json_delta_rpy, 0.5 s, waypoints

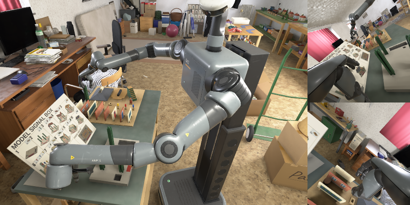R 657 -470 217, 1 0 -100, 94 -34 1, 32, tips 17 23 124, 26 71 125, 6 71 125, -13 40 66. L 683 126 154, 4 -27 -96, -13 95 -27, 96, tips 17 13 122, 29 -106 123, 6 -107 125, -18 -107 121. Base. Camera 475 682 829, -20 -80 -57, -97 23 1

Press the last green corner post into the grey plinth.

{"right": {"position": {"x": 34.2, "y": -108.3, "z": -27.0}, "rotation": {"roll": 0.0, "pitch": 0.5, "yaw": -0.9}, "grip": 0.34, "thumb": {"thumb_x": 0.1, "thumb_y": -0.5, "thumb_z": 0.0}, "index": {"index_x": -0.2, "index_y": 0.1, "index_z": 0.0}, "middle": {"middle_x": 0.0, "middle_y": 0.1, "middle_z": 0.0}, "ring": {"ring_x": -0.3, "ring_y": 0.6, "ring_z": -0.6}}, "left": {"position": {"x": 0.1, "y": 0.1, "z": -0.1}}}
